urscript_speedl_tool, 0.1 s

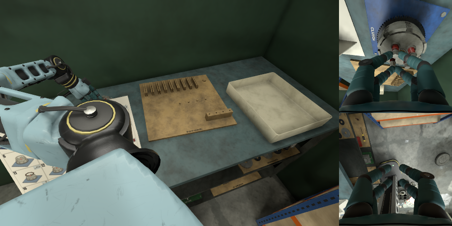R 462 362 -100, 0 100 0, 25 0 -97, 15, tips 19 -16 131, 19 15 131, -19 16 131, -19 -16 131. L -332 515 523, 34 92 19, -47 0 88, 8, tips 18 12 131, 19 -12 131, -19 -6 130, -19 5 130. Base. Head 58 49. Camera 636, 0 75 66, 100 0 0

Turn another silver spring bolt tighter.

speedl(in_tool([0.000, 0.000, 0.000, 0.00, 0.00, 0.00]), a=5) # right
rq_move(221) # right
set_thumb([0.000, 0.000, 0.000]) # right
set_index([0.000, 0.000, 0.000]) # right
set_middle([0.000, 0.000, 0.000]) # right
set_ring([0.000, 0.000, 0.000]) # right
speedl(in_tool([0.008, -0.027, -0.001, 0.71, 0.00, 1.66]), a=5) # left
rq_move(255) # left
set_thumb([0.002, -0.010, 0.000]) # left
set_index([0.000, 0.000, 0.000]) # left
set_middle([0.000, 0.020, -0.010]) # left
set_ring([0.000, -0.011, -0.011]) # left
set_base([0.000, 0.000, 0.00])
set_head([0.00, 0.00])
